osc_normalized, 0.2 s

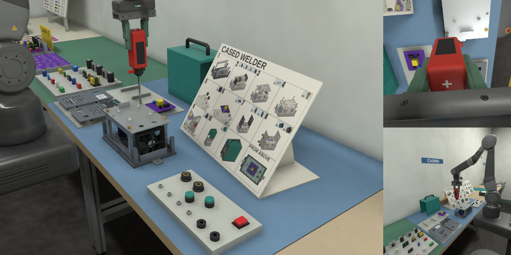R 420 22 1085, 0 0 -100, -100 -1 0, 42. Base. Camera -54 -946 1339, 51 74 -44, 82 -57 0

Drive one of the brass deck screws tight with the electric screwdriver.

[0.000, 0.000, 0.000, 0.000, 0.000, 0.000, 0.97, 0.000, 0.000, 0.000]
